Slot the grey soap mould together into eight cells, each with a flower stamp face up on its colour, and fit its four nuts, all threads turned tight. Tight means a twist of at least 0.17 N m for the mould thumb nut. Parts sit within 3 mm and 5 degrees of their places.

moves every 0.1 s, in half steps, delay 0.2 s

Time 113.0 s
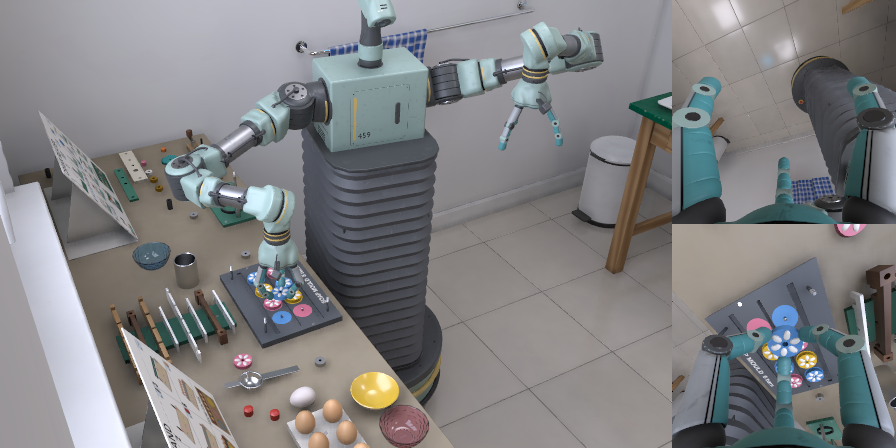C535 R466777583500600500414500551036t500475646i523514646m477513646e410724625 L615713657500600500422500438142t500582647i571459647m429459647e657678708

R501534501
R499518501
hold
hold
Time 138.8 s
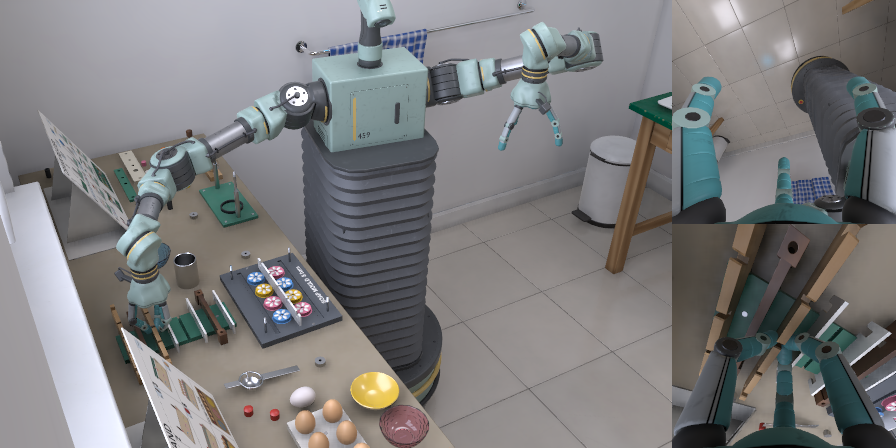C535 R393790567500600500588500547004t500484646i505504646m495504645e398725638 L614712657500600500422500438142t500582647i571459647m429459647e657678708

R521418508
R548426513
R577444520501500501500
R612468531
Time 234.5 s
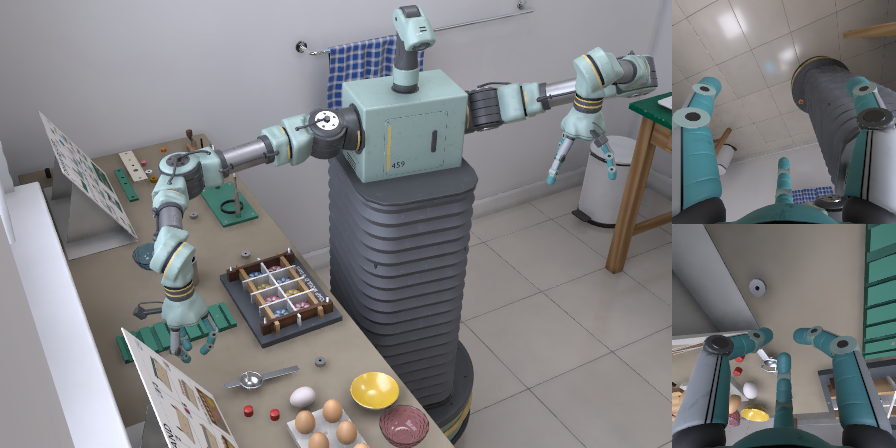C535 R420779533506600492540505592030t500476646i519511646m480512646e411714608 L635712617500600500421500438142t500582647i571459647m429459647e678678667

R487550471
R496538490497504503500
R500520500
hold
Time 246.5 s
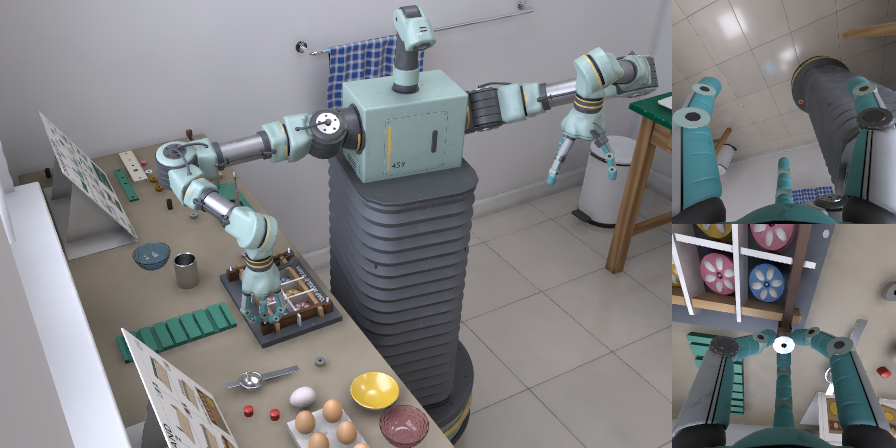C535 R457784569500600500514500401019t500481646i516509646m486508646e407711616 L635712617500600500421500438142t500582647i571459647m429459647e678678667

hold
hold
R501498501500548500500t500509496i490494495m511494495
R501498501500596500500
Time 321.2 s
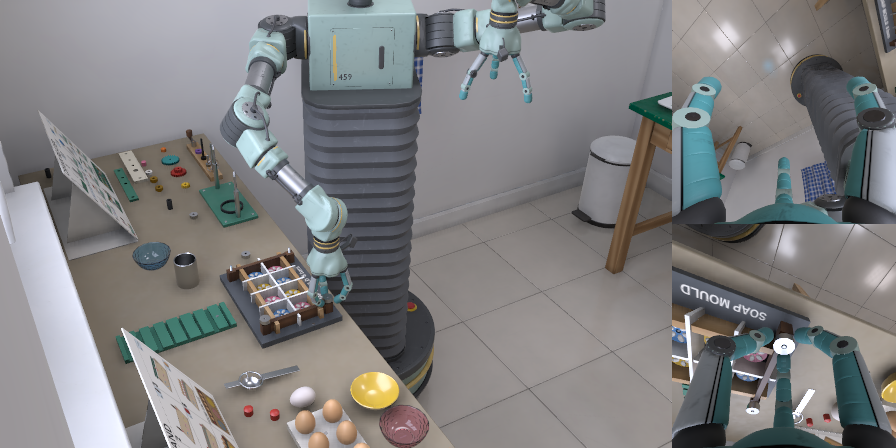C535 R493786589500600500533500406027t500479647i518511647m481510647e446688626 L589675642500600500408500461142t500582647i571459647m429459647e643640680

R497498503500572500500t500501499i498499499m501499499
R497498503500610500500t500504498i493497497m505496497
R499498501500636500500t500508496i488494494m510494494
R499498501500644500500t500511495i485493492m513492493
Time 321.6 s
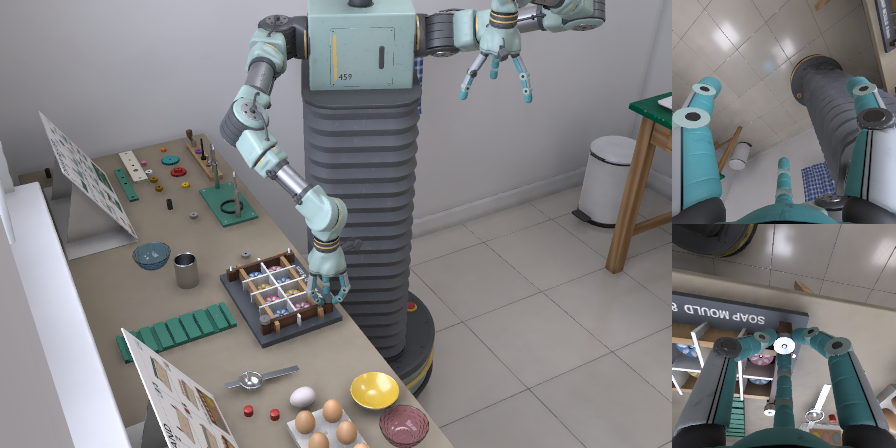C535 R493786589500600500505500400022t500481647i517509648m484510647e446688626 L589675642500600500408500461142t500582647i571459647m429459647e643640680

R497496503500644500500
R497496503500644500500i487493493
R497496503500646500500
R497496503500646500500e494526508
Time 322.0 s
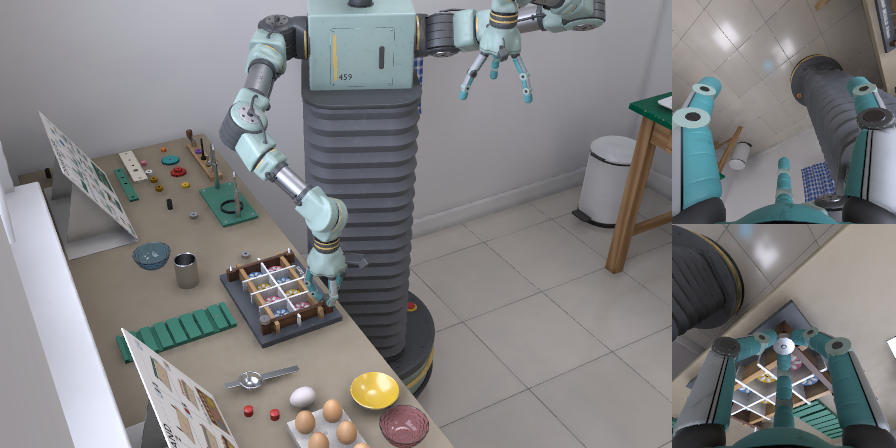C535 R493786589500600500427500432019t500482647i515509647m485509646e445691627 L589675642500600500408500461142t500582647i571459647m429459647e643640680

R498496504499646501500
R497496503499646501500
R497496503499646501500
R497496503500646500500
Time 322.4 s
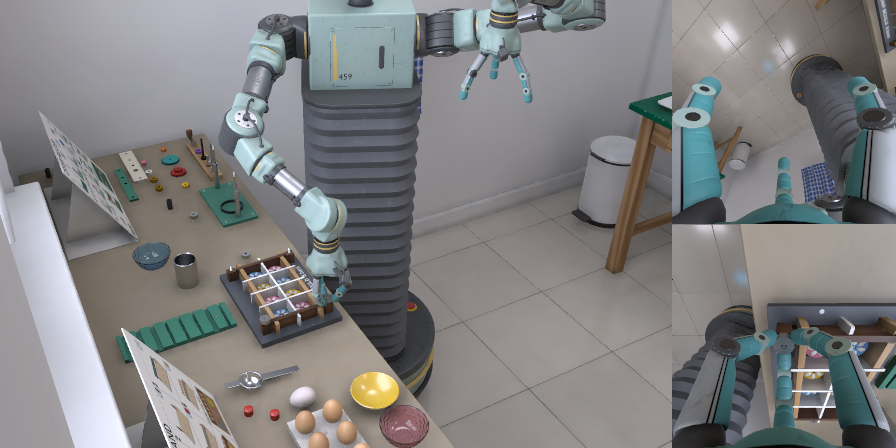C535 R493786589500600501401500514019t500482647i516508647m485509646e443694628 L589675642500600500408500461142t500582647i571459647m429459647e643640680

R497496503500646500500
R497496503500646500500
R497496503500646500500
R497496503499646501500
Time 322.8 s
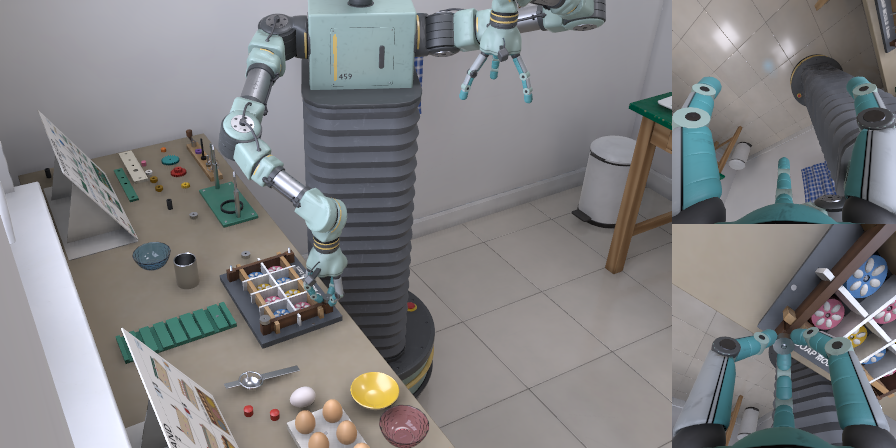C535 R493786589500600501449499586019t500482647i515508647m485509646e442698629 L590675642500600500408500461142t500582647i571459647m429459647e643640680

R497496503499646501500
R497496503500644500500
R497496503500644500500
R497496503500646500500
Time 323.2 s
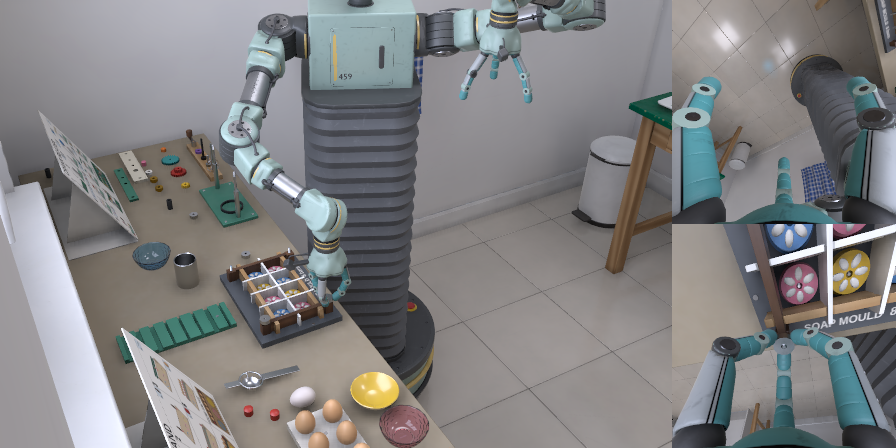C535 R493786589500600500536500593019t500482646i515508647m485509646e441702631 L589675642500600500408500461142t500582647i571459647m429459647e643640680

R497496503500646500500i487494494m511492494
R497496503500646500500
R497496503500646500500
R498496504500646500500
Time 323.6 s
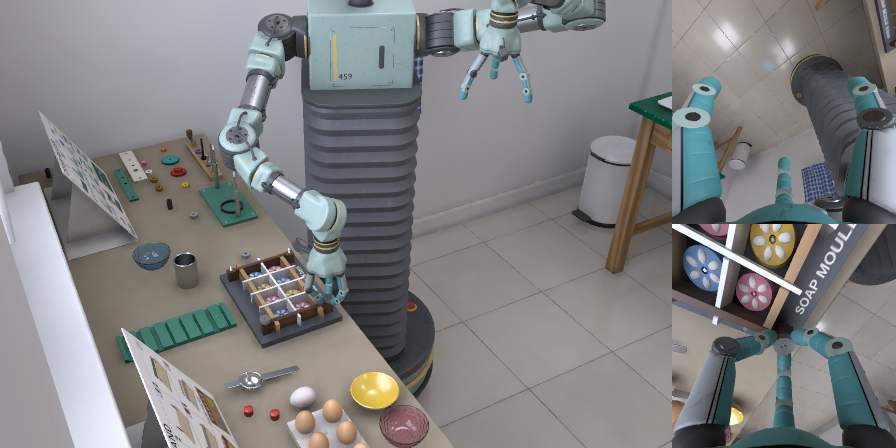C535 R493786589500600500595500531019t500483646i515509647m485509646e441706633 L589675642500600500408500461142t500582647i571459647m429459647e643640680

R500494503500646500500
R500496503500636500500
R499496501500596500500
hold
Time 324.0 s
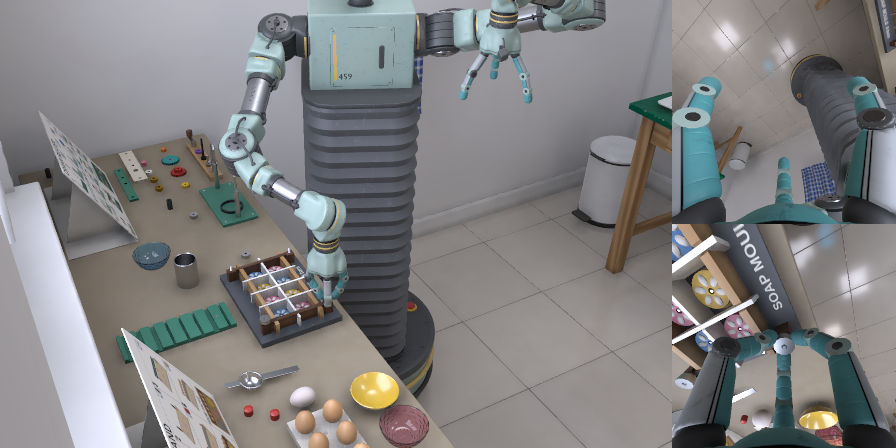C535 R493786589500600500584500445019t500483646i515509647m484509646e441712635 L589675642500600500408500461142t500582647i571459647m429459647e643640680

Rt500506497i490495495m508495496
hold
R497496503500500500500
R497496503500498500500t500505498i493496496m506496497
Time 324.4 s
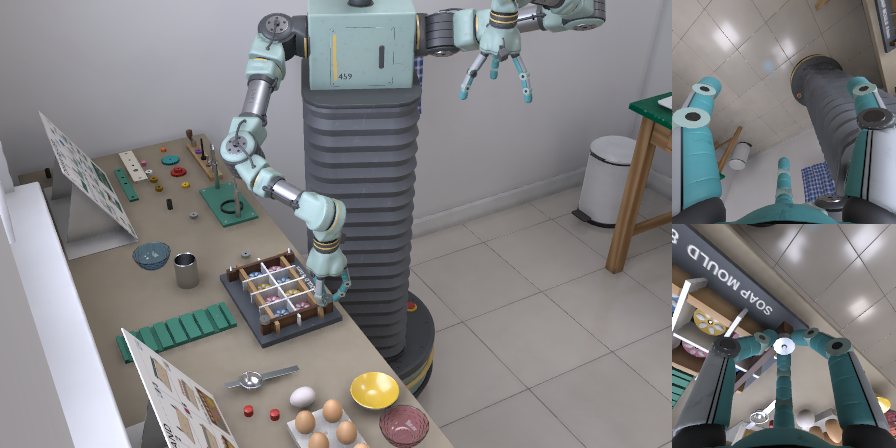C535 R493786589500600500563500422020t500482646i515509647m484509646e442714636 L589675642500600500408500461142t500582647i571459647m429459647e643640680

R497496503500484500500t500502499i497499499m502499499
R497496503500464500500t500499500i501500500m499500500
R497496503500424500500t500498500i502501500m498501500
R497496503500388500500t500497500i503501500m498502500
R499496501500364500500t500496500i503501500m497502500
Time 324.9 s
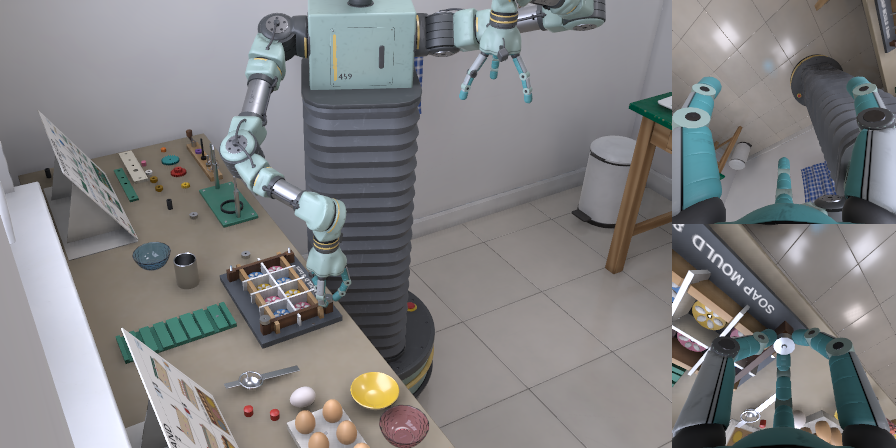C535 R493786589500600500573500431022t500481647i516511647m483509647e441714636 L589675642500600500408500461142t500582647i571459647m429459647e643640680

R500496503500356500500t500497500m498502500
R499496501499354499500i502501500
R497498503500354500500
R497498503501354499500
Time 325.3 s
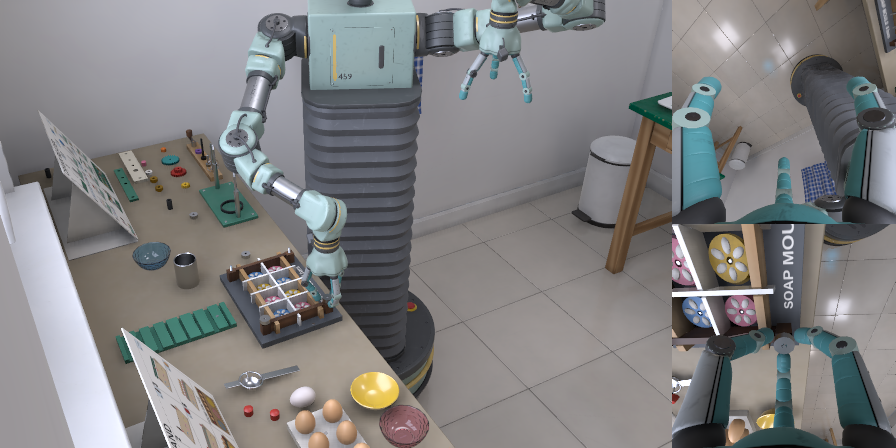C535 R493786589500600500600500505029t500477647i519512647m480511647e441709634 L589675642500600500408500461142t500582647i571459647m429459647e643640680

R499496501500354500500
R500496503501354499500
R500496503499354499500
R498498504500354500500
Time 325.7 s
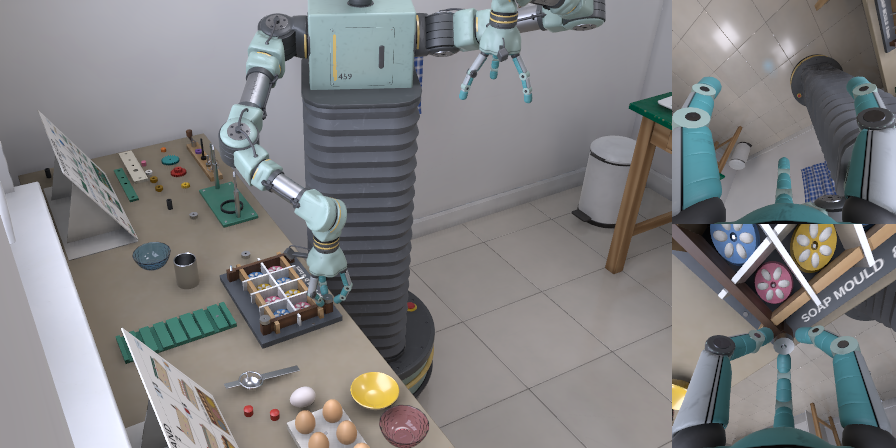C535 R493786589500600500558500581030t500477647i520512647m480512647e441704631 L589675642500600500408500461142t500582647i571459647m429459647e643640680

R497498503500354500500
R497496503500354500500
R499496501501354499500
R499496501500354497500
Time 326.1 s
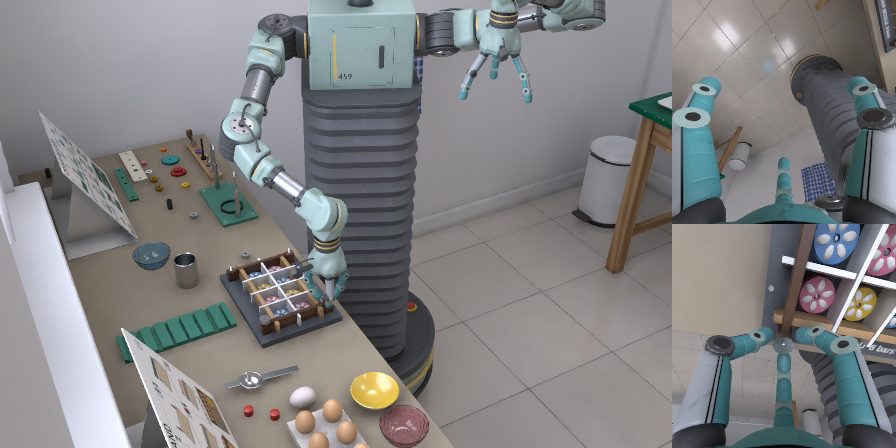C535 R493786589500600500473500596030t500477647i520512647m480512647e442699629 L589675642500600500408500461142t500582647i571459647m429459647e643640680

R497498503500354500500
R497498503499354499500
R498498504500354500500
R497498503500354500500
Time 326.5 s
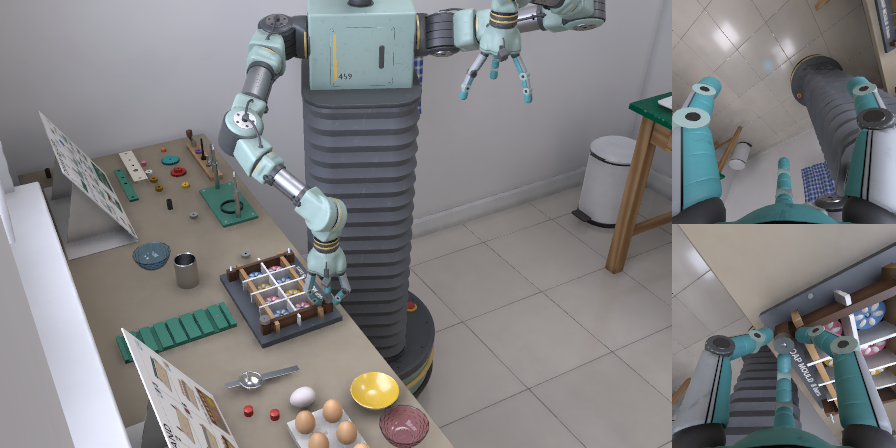C535 R493786589500600500408500538030t500477647i520512647m480512647e443695628 L589675642500600500408500461142t500582647i571459647m429459647e643640680

R499496501500354500500
R499496501501354499500
R500496503501354499500
R497498503499354499500
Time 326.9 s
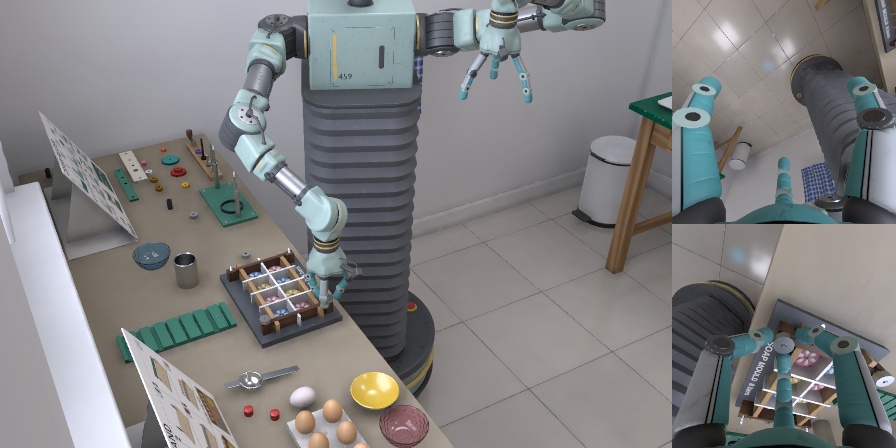C535 R493786589500600500412500452030t500477647i520512647m480512647e444691627 L589675642500600500408500461142t500582647i571459647m429459647e643640680

R497498503499354499500
R497498503500354500500
R499496501500362500500
R498498504500404500500
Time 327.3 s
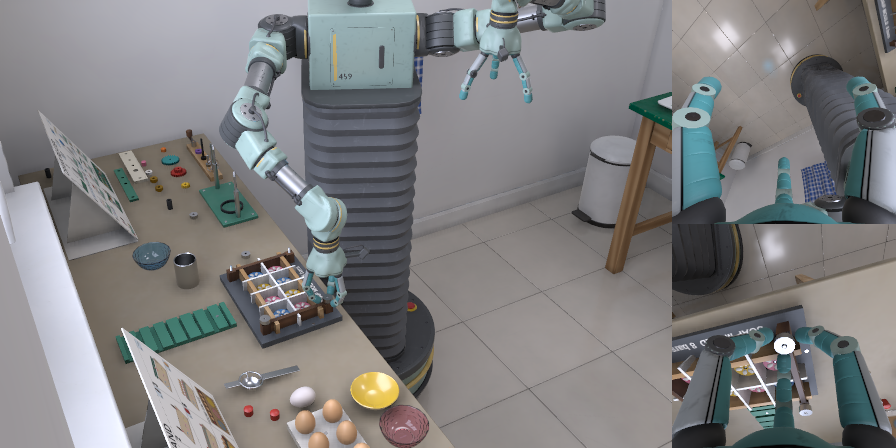C535 R493786589500600500483500401030t500477647i520512647m480511647e445689626 L589675642500600500408500461142t500582647i571459647m429459647e643640680

R497496503500452500500
hold
hold
hold
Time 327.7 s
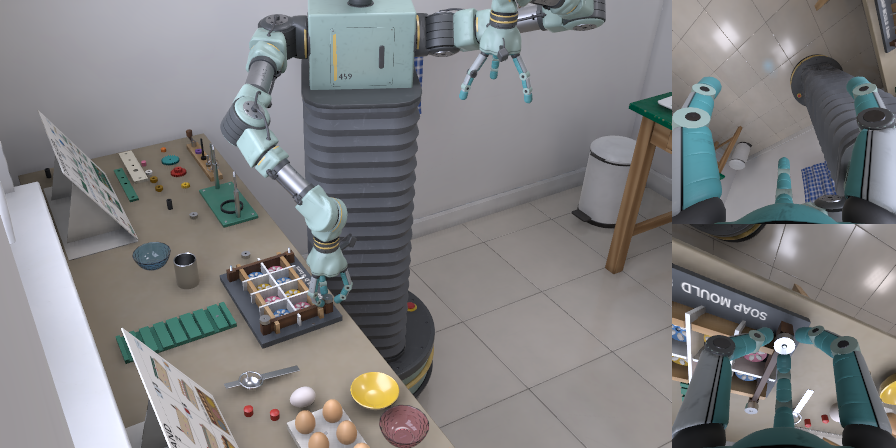C535 R493786589500600500536500407030t500477647i520512647m480511647e447687626 L589675642500600500408500461142t500582647i571459647m429459647e643640680

R500498503499504499500t500504500i496497500m504498500
R500498503499508499500t500505500i495497500m505497500
R500498503499518499500t500505500i495497500
R497498503500534500500t500505500i495497499m505497500
R497498503500570500500t500501500i498499499m502499499e496516504
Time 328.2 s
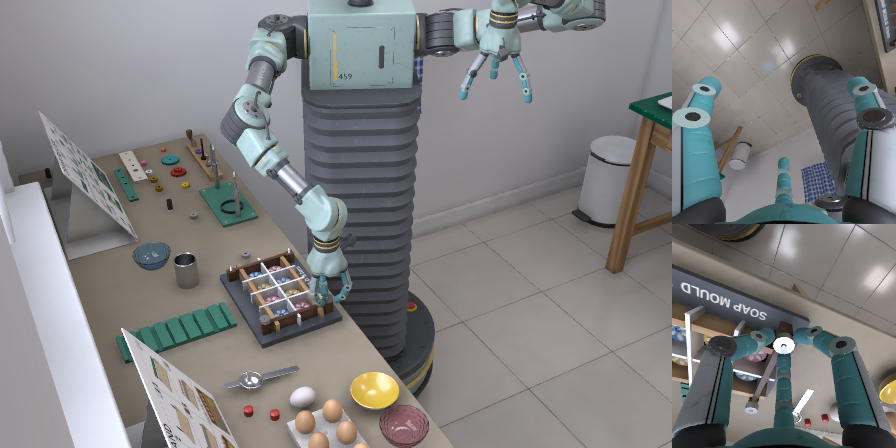C535 R493786589500600500534500406024t500480647i518510647m482510647e446687626 L589675642500600500408500461142t500582647i571459647m429459647e643640680

R497498503500608500500t500504498i493496497m506496497
R497498503500636500500t500508496i489494494m510493494
R497498503500644500500t500507496i490495495m509493495
R497496503501646499500t500508496i489495494m509492494
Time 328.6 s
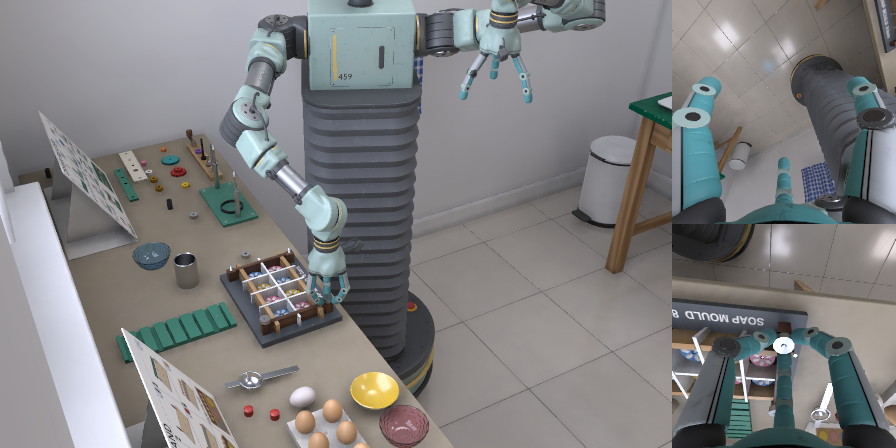C535 R493786589500600500498500400021t500481647i516509647m484510647e445689626 L589675642500600500408500461142t500582647i571459647m429459647e643640680

R498496504500646500500i487495494m510492494
R498496504500648500500t500510496m511491494
R500496503500646500500i486494493
R498496504500646500500
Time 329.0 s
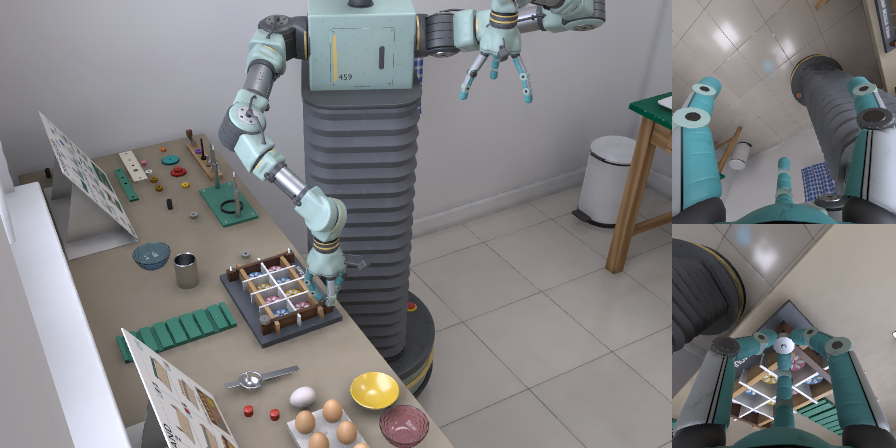C535 R493786589500600500421500439019t500482646i516508647m485509646e444692627 L589675642500600500408500461142t500582647i571459647m429459647e643640680

R498496504500646500500t500509496
R498496504500646500500
R497496503500646500500
R498496504500646500500
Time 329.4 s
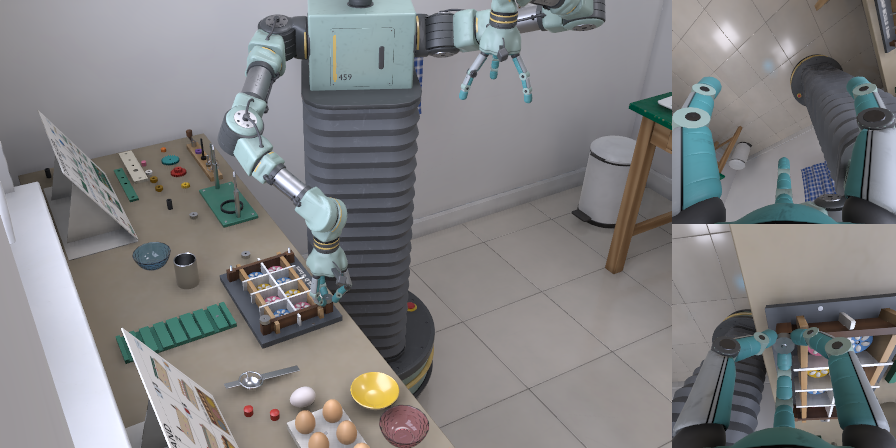C535 R493786589500600500403500523019t500482646i515508647m485509646e443694628 L589675642500600500408500461142t500582647i571459647m429459647e643640680

R500496503500646500500
R500496503500646500500
R500496503500646500500
R499496501500646500500
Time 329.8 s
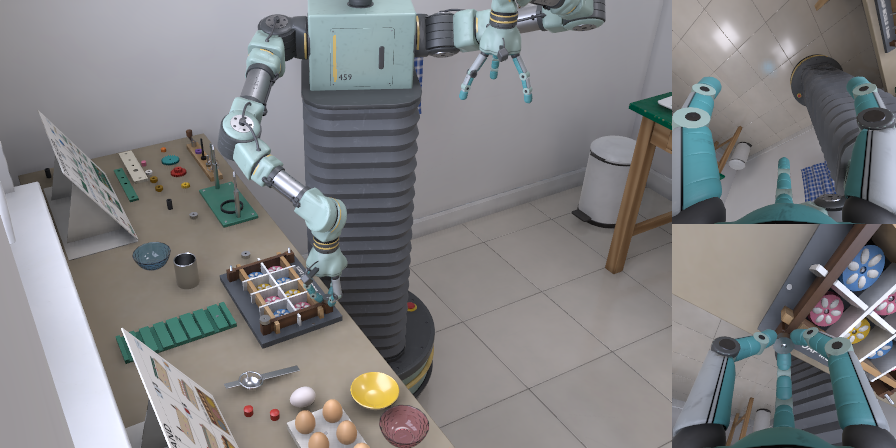C535 R493786589500600500458500591019t500482646i515508646m485509646e442698629 L589675642500600500408500461142t500582647i571459647m429459647e643640680

R499496501500646500500t500508496i488496495m509492495e501532513
R499496501500646500500t500509496i487496494m510491494
R497496503500646500500i488497495m508491495
R497496503500646500500t500507497i488498495m507492496
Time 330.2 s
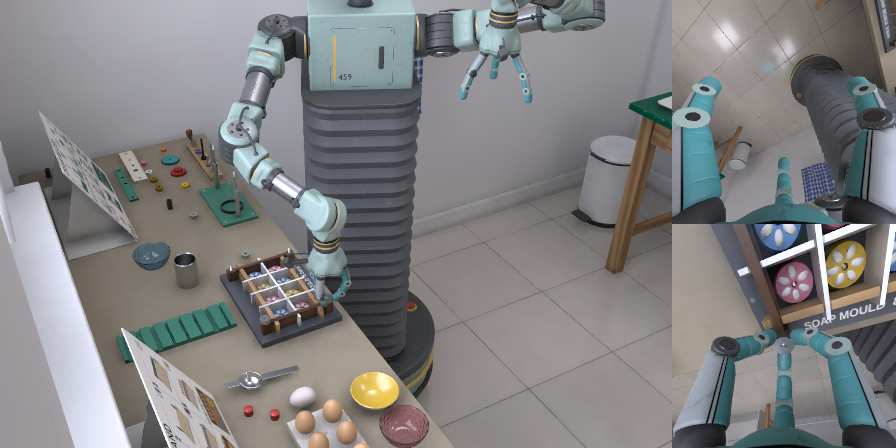C535 R493786589500600500544500590019t500482646i516508647m485509646e441702631 L589675642500600500408500461142t500582647i571459647m429459647e643640680

R497496503500642500500t500508496i486499494m507490495
R499496501500464500500t500509496m507486494
Rm506485494
Ri486500495
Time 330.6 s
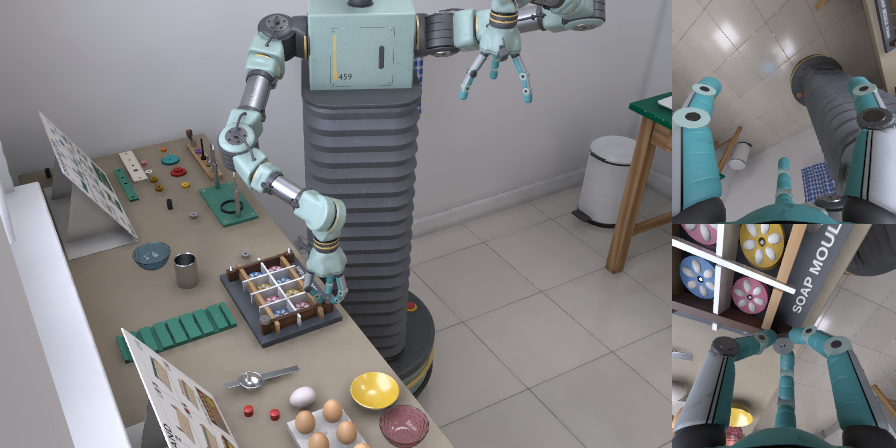C535 R493786589500600500597500523019t500482646i516507646m487512647e440708633 L589675642500600500408500461142t500582647i571459647m429459647e643640680

Ri488498495m510490494
Ri491495495m512493494
R500498500499494499500t500505498i495496498m508496497
R500498500497480500500t500501500i499499500m502499500
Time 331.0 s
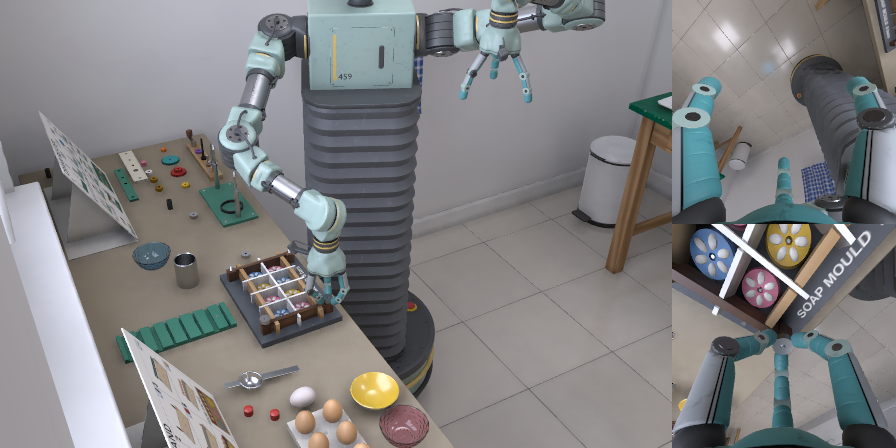C535 R493786589500600501582500557020t500482646i512511646m482506647e441706632 L589675642500600500408500461142t500582647i571459647m429459647e643640680

R500498500497460500500t500499500i501501500m499500500
R500498500497438500500t500498500i502501500m498501500
R500498500500432500500t500496499i503501499m497502499
R497496500500452500500m497502500
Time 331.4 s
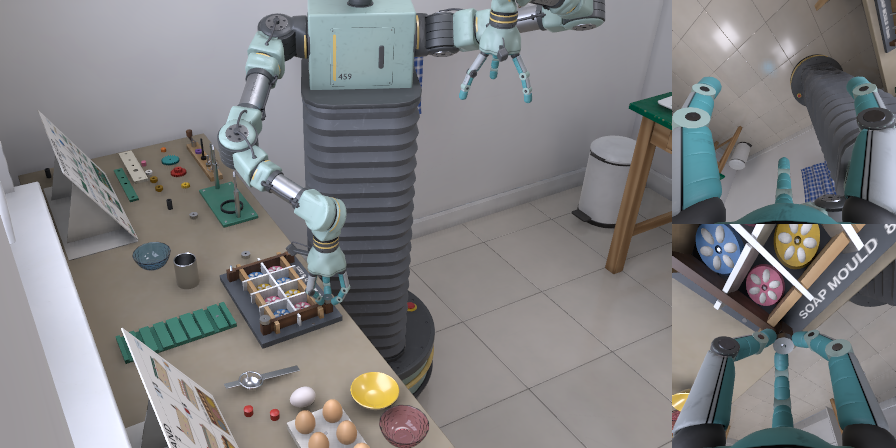C535 R493786589500600500576500565022t500481647i514512647m481507647e441705632 L589675642500600500408500461142t500582647i571459647m429459647e643640680

Rt500498500
R497498503
hold
Ri502500500m500501500
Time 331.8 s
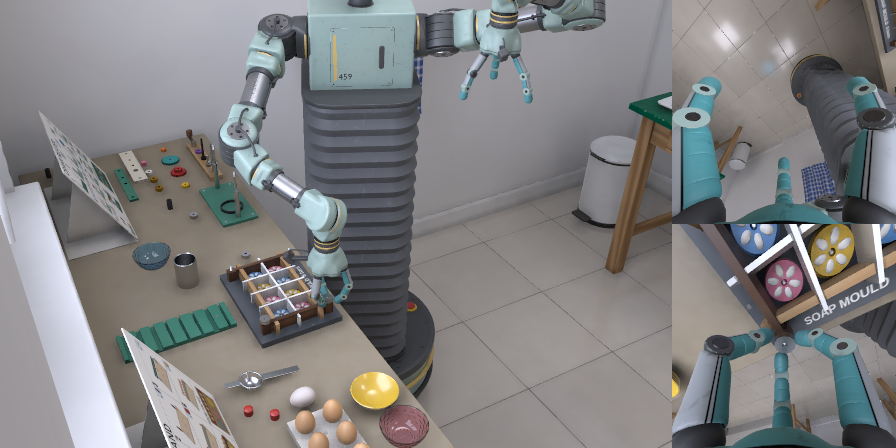C535 R493786589500600500552500585029t500477646i517513646m479508647e441703631 L590675642500600500408500461142t500582647i571459647m429459647e643640680

Ri503499501m501502500
Rt500502500i500497500m505501499
R497496503500502500500t500505500i498496500m507499499
R497496503500504500500i496497500
R497496503500508500500t500505500i496497500m504498500
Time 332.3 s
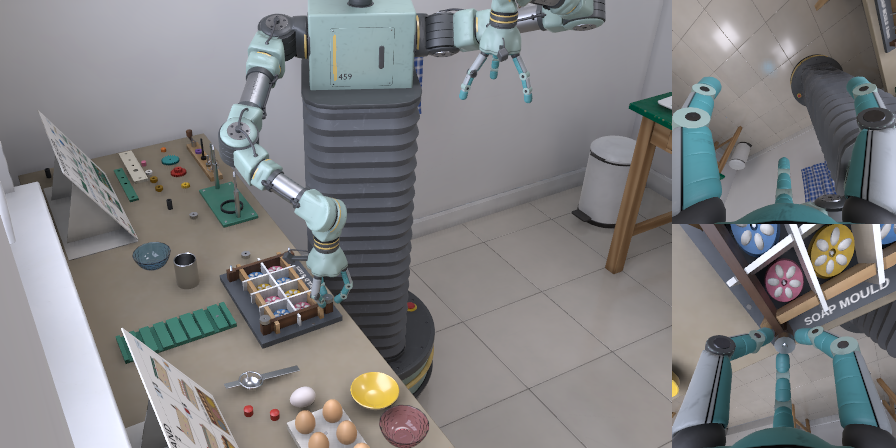C535 R493786589500600500552500585027t500478646i518511646m481510647e441703631 L589675642500600500408500461142t500582647i571459647m429459647e643640680

R497496503500508500500t500501499i498499499m502499499
R498498504500510500500t500508496i489493494m511494494
R498498504500510500500t500515492i481489488m520489488
R497498503500520500500t500519491i477487485m524487485
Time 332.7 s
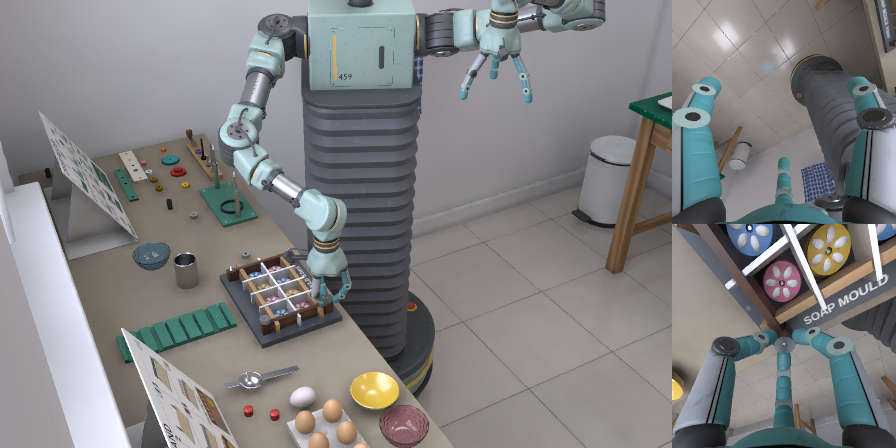C535 R493786589500600500556500583022t500481647i517510647m484509647e441703631 L589675642500600500408500461142t500582647i571459647m429459647e643640680

R497496503500528500500t500518491m522487486
R497496503500536500500
R498496504500538500500
R498496504500540500500m520485486
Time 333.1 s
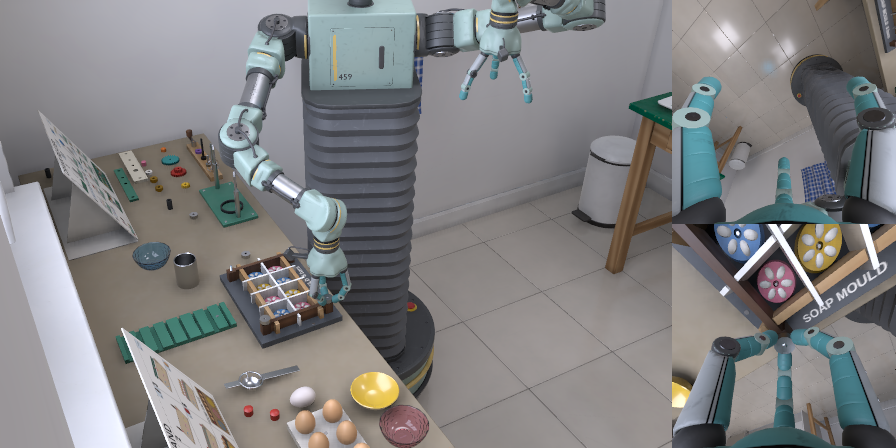C535 R493786589500600500566500575018t500483646i516508646m486509646e441704631 L589675642500600500408500461142t500582647i571459647m429459647e643640680

R498496504500540500500i476491486
R498496504500542500500
R498496504500540500500i474493486m518482486
R498496504500534500500
